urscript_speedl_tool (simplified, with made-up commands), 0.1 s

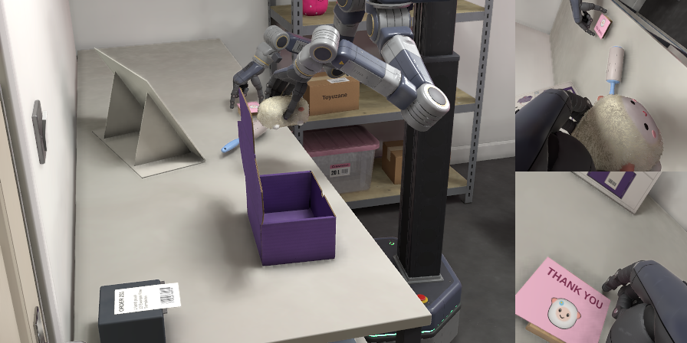R -61 768 2248, 0 100 0, -97 0 -25, 59, tips 15 -3 124, 15 97 126, 6 44 75, -10 40 66, -22 39 60. L 48 614 1731, -40 91 -10, 26 0 -97, 47, tips 16 -17 124, 21 -78 125, 4 -79 125, -13 -77 122, -28 -76 110. Base. Camera 792, -1 41 91, 100 3 0

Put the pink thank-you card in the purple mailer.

right: speedl(in_tool([0.000, 0.000, 0.000, 0.00, 0.00, 0.00]), a=5)
right: rq_move(99)
right: set_thumb([0.000, 0.000, 0.000])
right: set_index([0.000, 0.000, 0.000])
right: set_middle([0.000, 0.000, 0.000])
right: set_ring([0.000, 0.000, 0.000])
right: set_little([0.000, 0.000, 0.000])
left: speedl(in_tool([0.000, 0.000, 0.000, 0.00, 0.00, 0.00]), a=5)
left: rq_move(165)
left: set_thumb([0.001, 0.016, 0.000])
left: set_index([0.000, 0.000, 0.000])
left: set_middle([0.000, 0.000, 0.000])
left: set_ring([0.000, 0.000, 0.000])
left: set_little([0.000, 0.000, 0.000])
set_base([0.000, 0.000, 0.00])
